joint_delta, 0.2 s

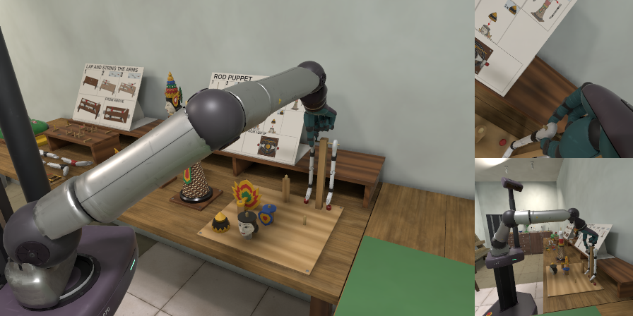R joints -16 60 63 50 -46 53 -8, 572 496 228, 1 2 -100, 42 91 2, 9, tips 15 29 124, 16 63 126, 6 44 66, -10 40 58, -21 40 53. Torso joints 586. Base. Camera 446 -422 592, -10 90 -42, 99 9 -4

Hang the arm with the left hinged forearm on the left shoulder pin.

R497487499529491489530491t501517495i502482494m500500498r500501498l500501499
